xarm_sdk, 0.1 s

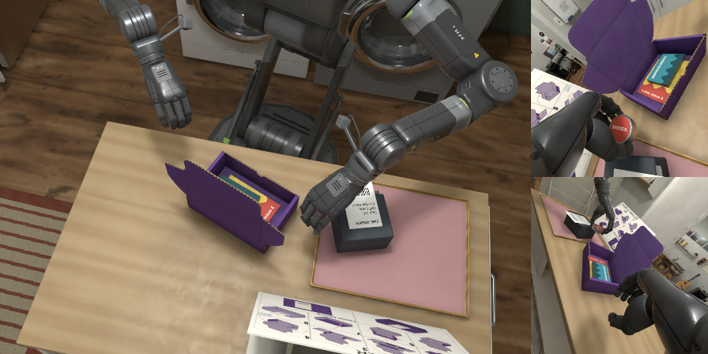R 411 -77 962, 14 22 -97, 53 81 26, 30, tips 15 24 124, 21 69 125, 4 69 125, -12 70 122, -28 72 109. L 461 312 933, 4 2 -100, -85 53 -3, 47, tips 15 -13 125, 21 -75 126, 3 -75 126, -13 -69 122, -28 -88 110. Base. Camera 985 388 1988, -45 -18 -87, -46 89 5
right.set_servo_cartesian([410.6, -77.4, 961.6, 165.0, 0.1, 146.8])
right.set_gripper_position(264)
right.move_thumb(14.8, 24.4, 124.2)
right.move_index(21.0, 69.2, 125.1)
right.move_middle(3.7, 69.4, 125.2)
right.move_ring(-12.3, 69.9, 121.8)
right.move_little(-28.0, 71.9, 108.8)
left.set_servo_cartesian([461.3, 311.6, 933.2, -178.6, 2.1, -121.9])
left.set_gripper_position(417)
left.move_thumb(14.7, -13.0, 124.5)
left.move_index(20.8, -75.4, 125.6)
left.move_middle(3.4, -74.6, 125.6)
left.move_ring(-12.6, -69.0, 121.9)
left.move_little(-27.5, -88.1, 109.6)
base.move(0.0, 0.0, 0.0)

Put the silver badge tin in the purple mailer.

right.set_servo_cartesian([410.7, -77.3, 961.5, 164.9, 0.2, 146.8])
right.move_thumb(14.9, 24.7, 124.3)
right.move_index(20.9, 68.6, 125.2)
right.move_middle(3.8, 68.7, 125.3)
right.move_little(-28.0, 71.7, 108.8)
left.set_servo_cartesian([463.9, 256.5, 933.9, -178.1, 1.9, -118.5])
left.set_gripper_position(288)
left.move_thumb(15.8, -27.1, 122.5)
left.move_index(20.3, -66.5, 124.3)
left.move_middle(3.8, -69.7, 124.3)
left.move_ring(-12.7, -69.8, 122.0)
left.move_little(-27.6, -89.2, 109.5)
